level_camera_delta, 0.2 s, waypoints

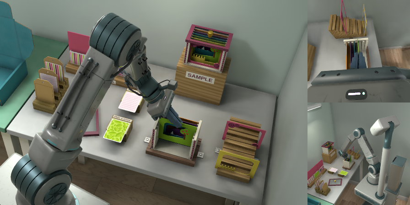R 148 1017 911, 64 74 -21, -30 -2 -96, 2. Camera 1158, 5 71 70, 100 -7 0

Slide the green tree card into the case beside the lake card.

R499516499500500500499
